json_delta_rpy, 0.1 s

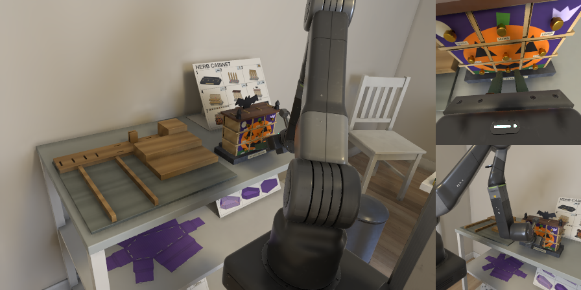R 485 -324 54, 82 -1 -57, -2 -100 -1, 26. Base. Camera -162 448 547, 68 -58 -45, -62 -78 7

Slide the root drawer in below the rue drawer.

{"arm": {"position": {"x": -6.2, "y": 0.6, "z": 9.9}, "rotation": {"roll": -0.2, "pitch": 0.3, "yaw": 0.0}, "grip": 0.60}}
